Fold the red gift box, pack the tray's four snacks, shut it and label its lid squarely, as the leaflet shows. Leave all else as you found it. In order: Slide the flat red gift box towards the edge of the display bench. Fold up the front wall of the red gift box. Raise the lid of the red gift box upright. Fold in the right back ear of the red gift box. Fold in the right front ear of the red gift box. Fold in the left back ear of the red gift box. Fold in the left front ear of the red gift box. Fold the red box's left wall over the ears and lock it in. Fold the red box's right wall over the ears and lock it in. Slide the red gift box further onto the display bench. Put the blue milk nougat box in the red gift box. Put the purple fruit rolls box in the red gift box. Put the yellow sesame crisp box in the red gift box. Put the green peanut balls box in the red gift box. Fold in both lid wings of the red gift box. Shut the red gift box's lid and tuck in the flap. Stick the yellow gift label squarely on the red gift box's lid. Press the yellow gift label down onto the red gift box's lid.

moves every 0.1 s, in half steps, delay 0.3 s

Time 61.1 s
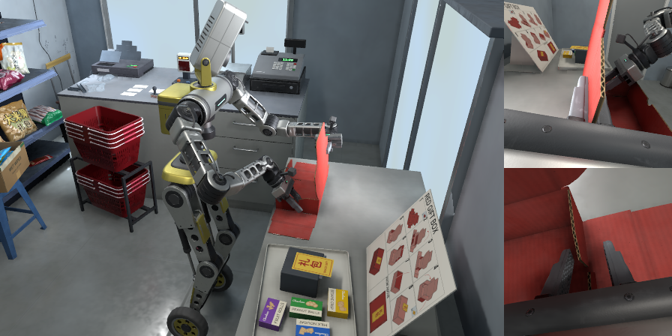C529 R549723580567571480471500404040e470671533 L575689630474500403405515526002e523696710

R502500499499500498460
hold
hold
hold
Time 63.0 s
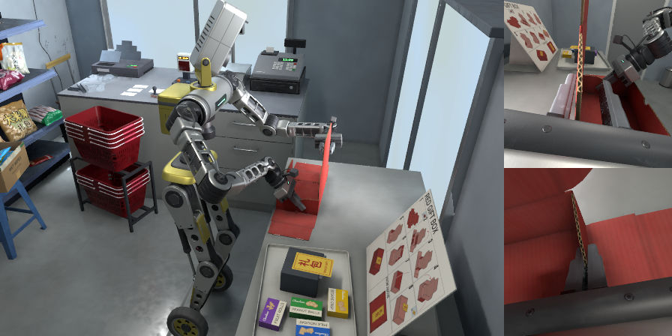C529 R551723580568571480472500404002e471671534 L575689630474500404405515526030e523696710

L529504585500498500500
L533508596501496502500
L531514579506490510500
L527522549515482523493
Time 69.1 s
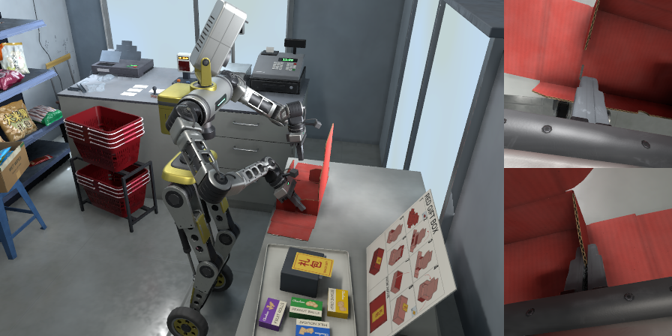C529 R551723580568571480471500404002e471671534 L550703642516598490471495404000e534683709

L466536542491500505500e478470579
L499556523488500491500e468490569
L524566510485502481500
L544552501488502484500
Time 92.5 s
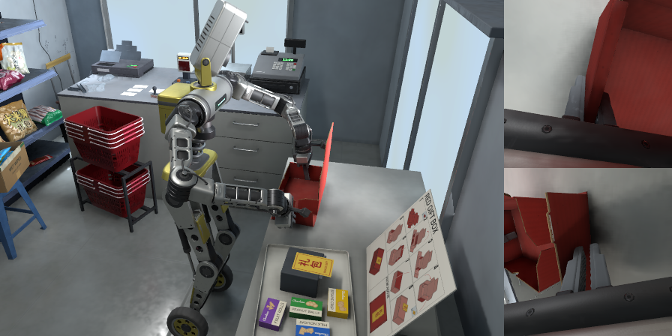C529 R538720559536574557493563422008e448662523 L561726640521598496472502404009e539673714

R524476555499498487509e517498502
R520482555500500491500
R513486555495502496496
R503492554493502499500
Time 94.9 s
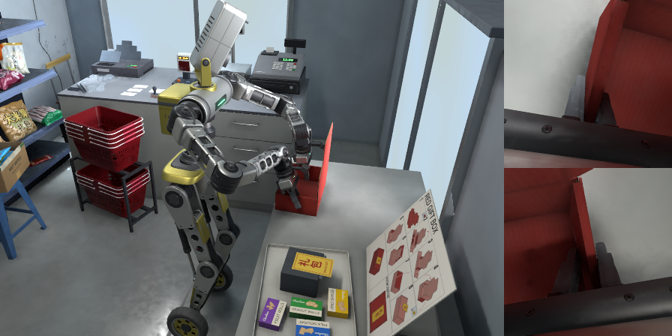C529 R546721582540590482473493404021e480664536 L561726640520598495471501404009e539673714

hold
hold
R499516494496502497500
R499526494496502493500
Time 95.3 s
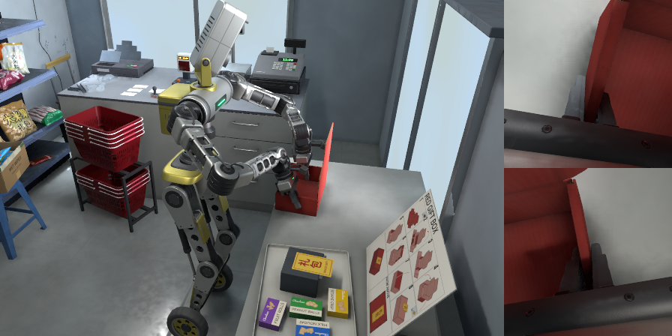C529 R546721581543589484472495404011e478664534 L561726640520598495471501404009e539673714

R497534495494502494500
R494540494
R494542494495500503500
R493542492
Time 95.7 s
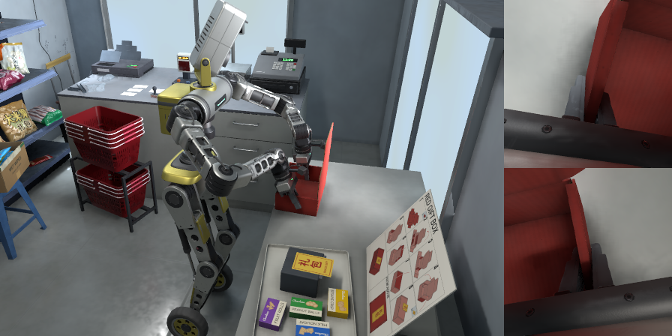C529 R546722581547587484472497404011e477665534 L561726640520598495472501404009e539673714

R493540492
R493536492
R493536492
Re508504507
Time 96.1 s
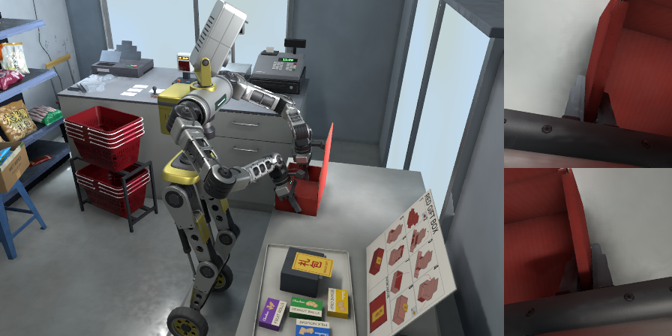C529 R546726582549586484473498404010e476667534 L561726640520598495471501404009e539673714

R493526492
R495520491
R496514493
R496508493
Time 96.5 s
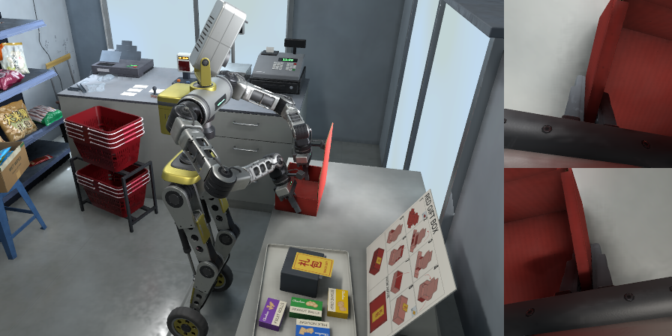C529 R546726582549586484473498404010e476666534 L561726640520598495471501404009e539673714

R496506493
hold
hold
R503504498 L505498504
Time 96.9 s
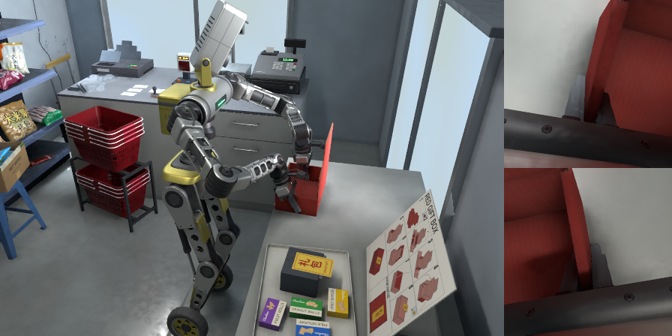C529 R546726582548586484473498404010e476666534 L561726640520598495471501404009e539673714

R513502502 L512498509
R527502508495500503500 L525498516500498500500
R537500513 L533500523500496500500
R548502519494498501500 L541500528500496500500
R552502523494498501500 L545498532500494500500
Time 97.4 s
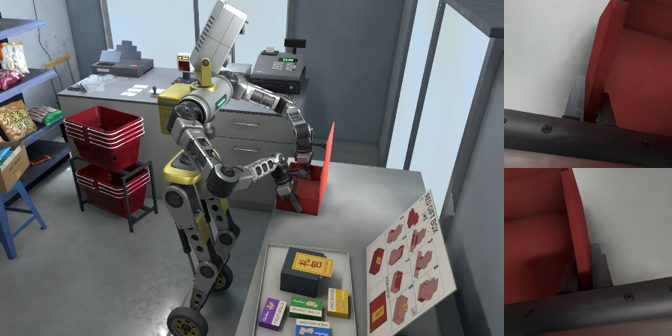C529 R548726583548586484473497404010e478666535 L563726641520598495471501404009e539673715

R558502525494498501500 L549498534
R560502526494496501500 L552498535500494500500
R560504526 L552498535
R556504526496498500500e543494547 L549498534502496499500
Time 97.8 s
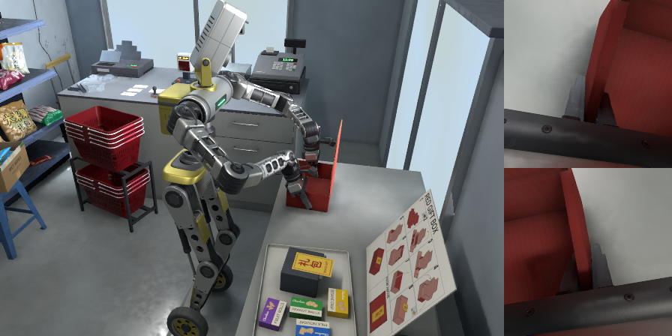C529 R559726588548587485475497403010e485667541 L572726647520598495474501403009e538671718

R548502521496498500500 L542498529502496499500
R542502518 L537498525500496500500
R531502510496500500500 L527498519500496500500
R521502504 L516498512
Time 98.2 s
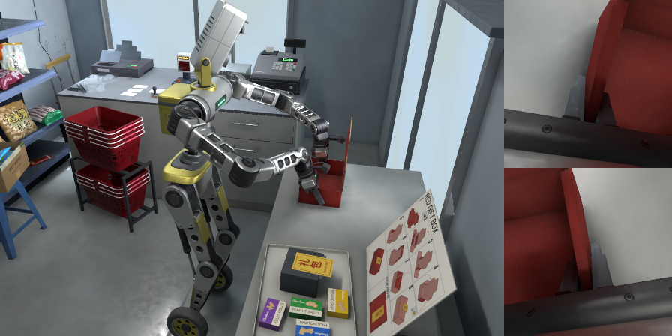C529 R572726595548587487478497402010e494667551 L583726654521598496477501403009e538670720

R508502498494500501500 L507498505
R502502495
L501498502
hold
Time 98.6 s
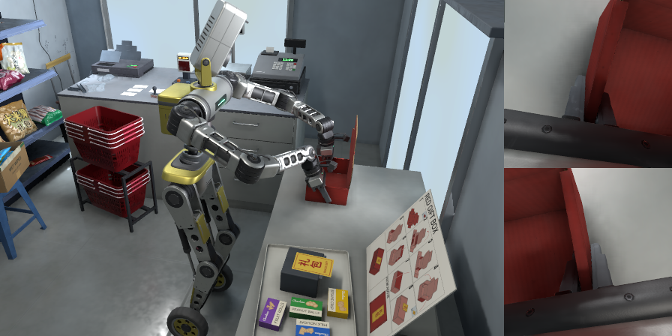C529 R578726598548587487479497402010e499667557 L588726658521598496478501402009e538669721

R499504494496502500526 L501498502502498499527
hold
hold
L497502499501500502500
R500498500 L496500497
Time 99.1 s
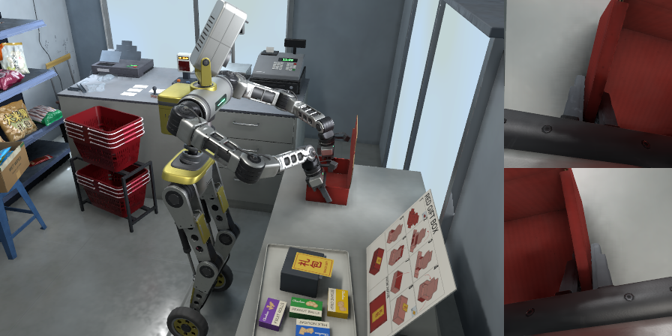C529 R578726598548586487479497402024e499667557 L589726658521598496479501402026e539669721

R494480501 L493486499
R486456503 L488468502
R476424507500500500500 L480442505e504472519
R467404507 L473422506
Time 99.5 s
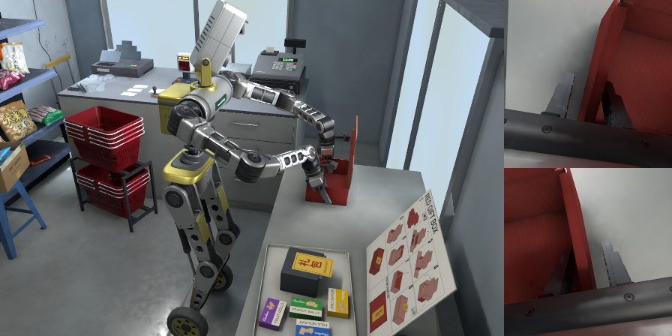C529 R577725598548587485479495402036e499667558 L588725658520598497479501402036e539668721

R466408496503498501500 L474416508
R467428482e484462463 L477422508
R462448445 L498434517503502501500
R455464415 L523450528
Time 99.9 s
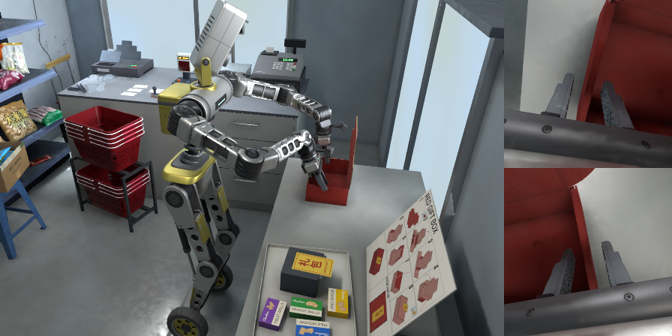C529 R572708599548586486479495402036e498660553 L584711659521598497479501402036e539663724

R462480420498502501500 L530470529501500502500
R476490445 L526484522498498501500
R490496474 L517494514
hold
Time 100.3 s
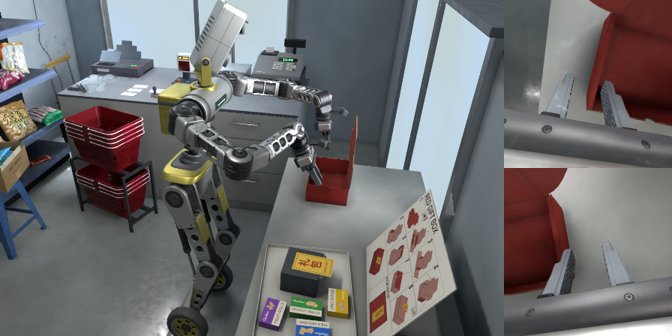C529 R563698585548587486480496402036e490654541 L585698664521598498478502402036e540658727

R500502500
hold
hold
hold
B500500501
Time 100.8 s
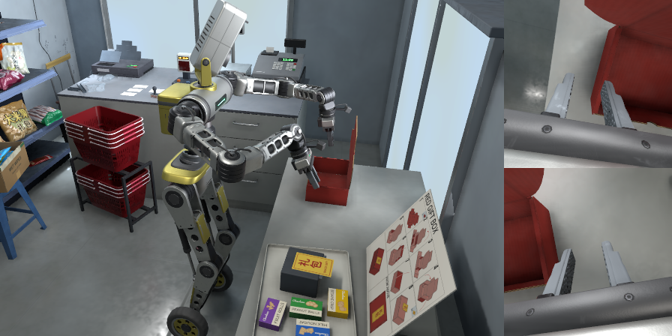C529 R561697580548587486479495402036e485653536 L588697666520598497479501402036e540657728

B500500505
B501500511
R500500500 B502500518
B502500524
R501500502 L501500502 B502500529
B502500534
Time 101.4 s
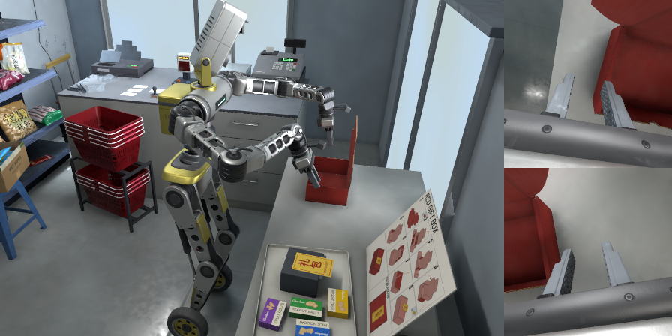C529 R562697582548587486481495402036e487654537 L587697668520598497481502402036e539657730

B503500540
B503500545
B504500550
L498500501 B504500554
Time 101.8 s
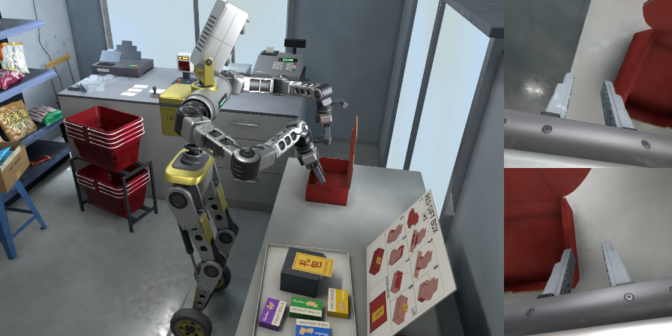C529 R568697593549587490489495401036e497654541 L586697680521598499489501401036e532657738

R501500502 B504501559
B504501563
L499500503 B505500567
B505500570
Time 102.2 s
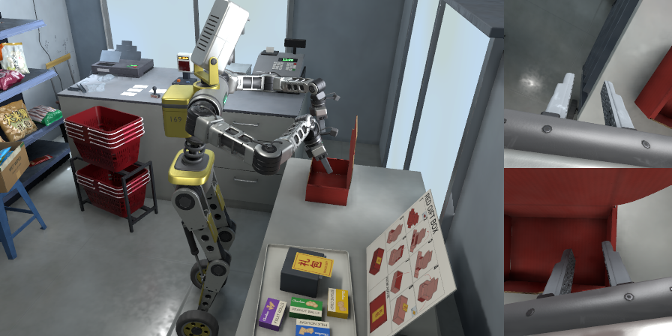C529 R577697612550587498504495400036e515654550 L582697701521598502504501400036e520657750

B505500573
B506500576
B506500579
B506501581
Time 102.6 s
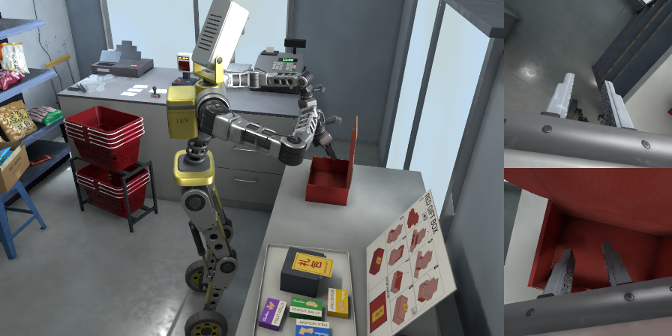C529 R585697639549587508524495403036e536654566 L570697728520598506525501403036e500657763

B506501582
B506501583
B506500584
R500500500 B506500584
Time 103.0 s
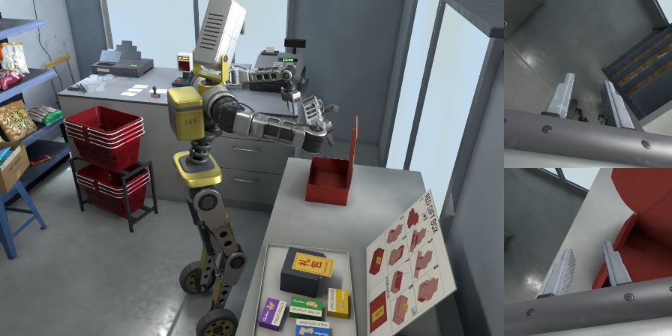C529 R586697673546587519547495412036e556654590 L551697756518598511547501412036e474657772

B506500584
B506501584
B506501583
B506501581
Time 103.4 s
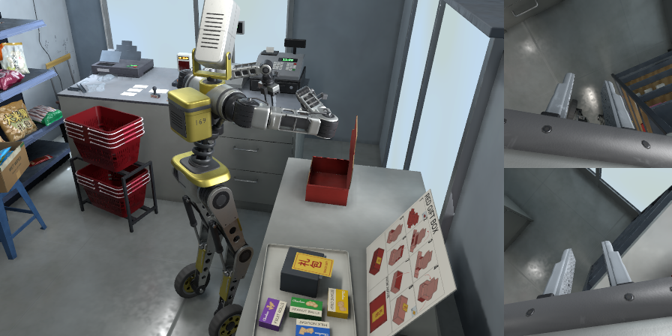C529 R578697708539587530568495427036e570654621 L523697779514598515568501427036e444657776

B506500579
B505500577
B505500575
B505501572
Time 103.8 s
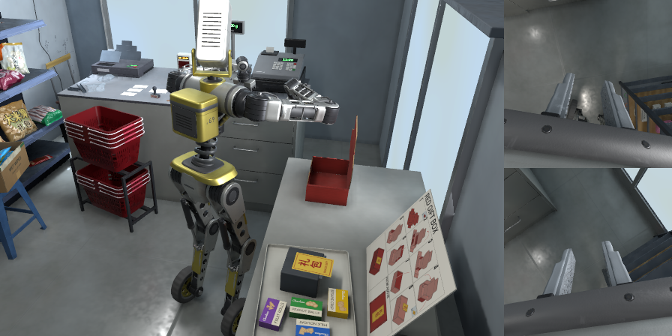C529 R562697740530587539584495446036e576654654 L490697795510598518584501446036e415657771

B505501569
B505500565
B505500561
B504500556
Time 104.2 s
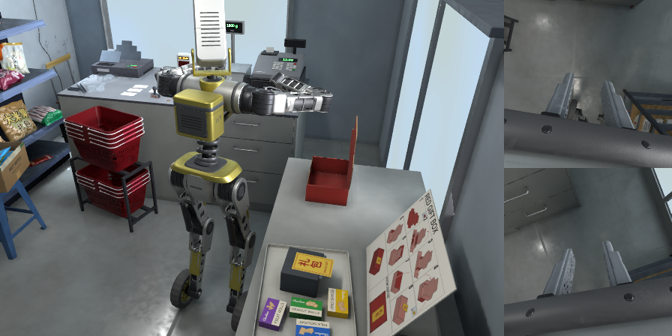C529 R540697764520587545594495467036e575654683 L458697801506598520594501467036e391657761

B503500552
B503500547
R502500499 L502500499 B503500542
R502500499 B503500537
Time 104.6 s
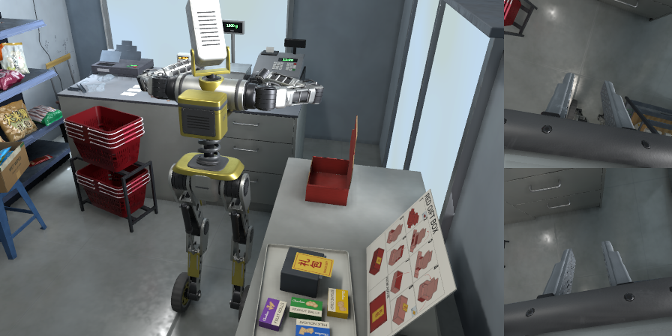C529 R519697780511587548599495486036e568654707 L432697801502598521599501486036e373657749

R502500499 B503500531
B502500526
L501500502 B501500520
B501500514
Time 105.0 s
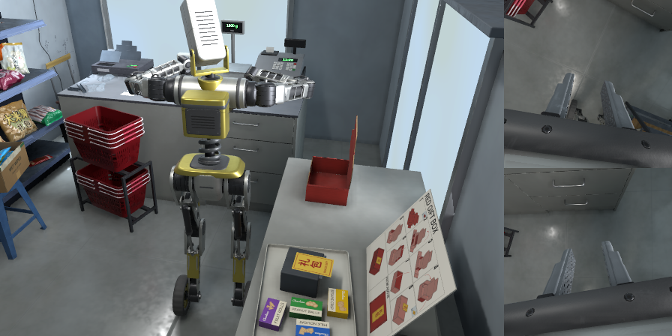C529 R503697788505587549600495499036e561654723 L413697797499598521600501499036e362657738

R502500499 L503500501 B501500508
B500500502
B497500494
B492500484
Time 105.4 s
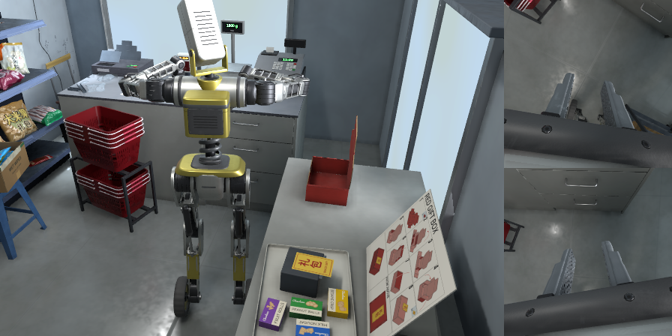C529 R495697792502587550600495505036e557654730 L405697795498598520600501505036e357657732

B486500473
L502498499 B482501463
R503498498 B478501455
B474501447
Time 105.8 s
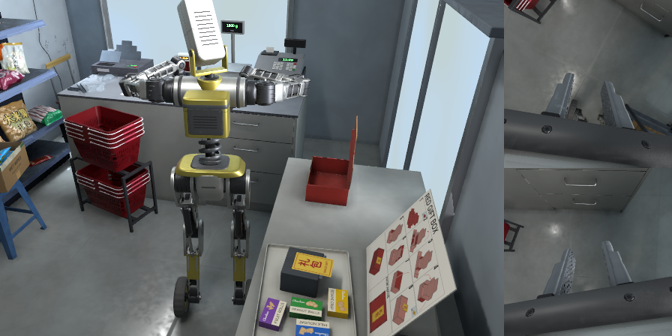C529 R497697790502587550600495504036e558654727 L407697795498598520600501504036e359657733

L502498499 B470502440
L502498499502502499500 B467502434
R499500498 B465502429
L500500500500500500500 B463503425
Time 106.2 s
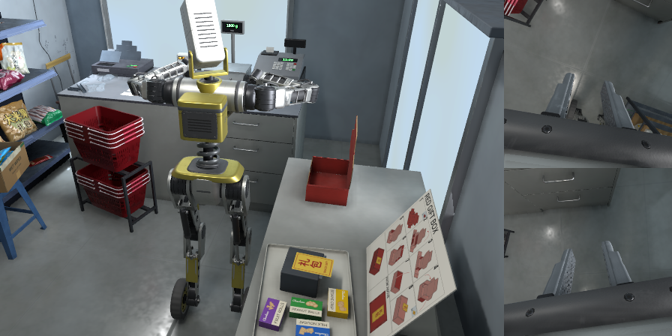C529 R513697774509587549599495490036e565654703 L425697791501598520600501490036e369657736

B462503422
B462503421
B462503421
R500500500 L500500500 B462503423
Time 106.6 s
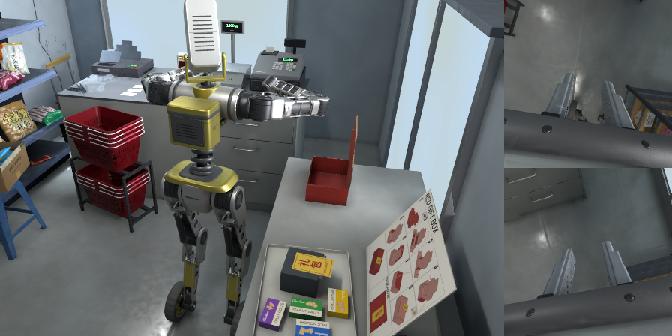C529 R534697744519587546595495469036e570654663 L452697780505598520595501469036e385657738

B463502426
B466502430
B469502435
B471502442
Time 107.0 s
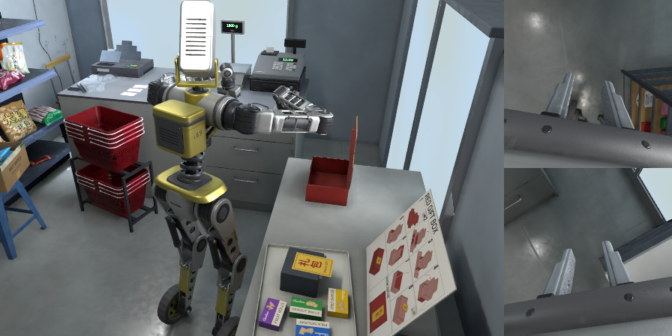C529 R549697706530587540585495447036e565654619 L478697761510598518585501447036e403657737

B475501449
L498500501 B479501457
B484501466
R500500504 L499502503 B488500476
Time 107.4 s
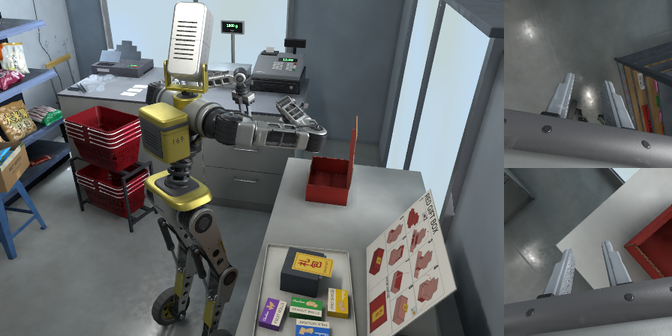C529 R555697672537587533573495431036e552654584 L496697740513598516572501431036e417657732

B493500486
R499500503 L498500501
hold
L499502503
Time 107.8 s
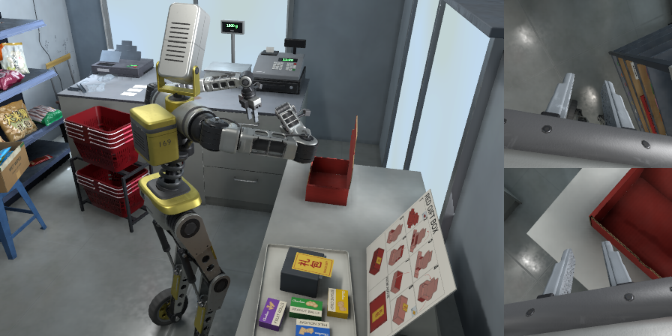C529 R554697654541587529565495424036e543654567 L503697728515598514564501423036e425657728

hold
hold
hold
R500500479500504500500
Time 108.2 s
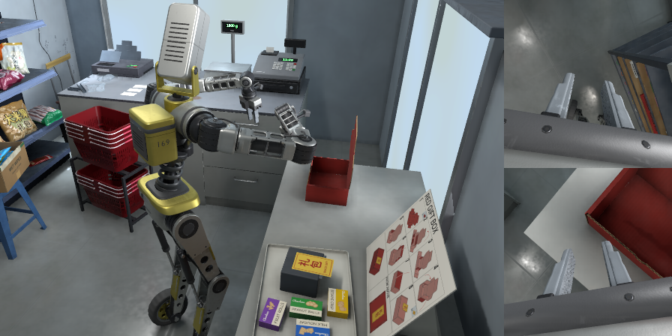C529 R554697653541587528564495423036e542654566 L504697727515598514564501423036e425657728

R499500453499510503500
R497502417497520504500
R495504388497528504503
R495504372498530505500
